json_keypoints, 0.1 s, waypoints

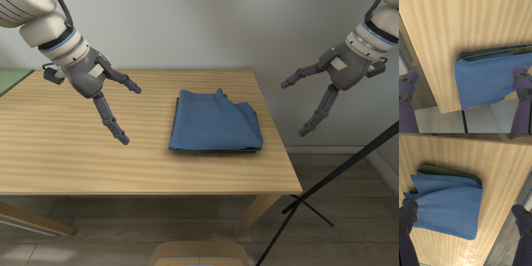R 423 -229 985, 17 26 -95, -98 -1 -18, 126, tips 0 -74 146, 0 73 147. L 403 161 983, 18 -25 -95, 98 1 18, 126, tips 0 74 146, 0 -73 147. Base. Head 0 49. Camera 114 0 1238, 66 0 -75, 0 -100 0
{"right": {"points": [402.8, -260.2, 1098.6, 495.0, -228.0, 997.6, 351.2, -229.2, 971.6], "thumb": [0.0, -74.0, 145.6], "index": [0.0, 72.8, 146.6]}, "left": {"points": [381.5, 191.6, 1097.4, 474.4, 161.8, 996.3, 330.7, 160.4, 970.2], "thumb": [0.0, 73.8, 146.4], "index": [0.0, -73.2, 146.9]}, "base": [0.0, 0.0, 0.000], "head": [0.001, 0.850]}

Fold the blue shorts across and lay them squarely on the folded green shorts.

{"right": {"points": [377.0, -260.9, 1114.3, 469.1, -228.6, 1013.2, 325.3, -229.9, 987.4], "index": [0.0, 74.1, 146.4]}, "left": {"points": [360.9, 203.1, 1114.2, 453.4, 173.3, 1012.8, 309.6, 172.0, 987.1], "thumb": [0.0, 74.6, 145.2], "index": [0.0, -74.5, 146.7]}, "base": [-0.2, -0.5, 0.000], "head": [-0.002, 0.850]}
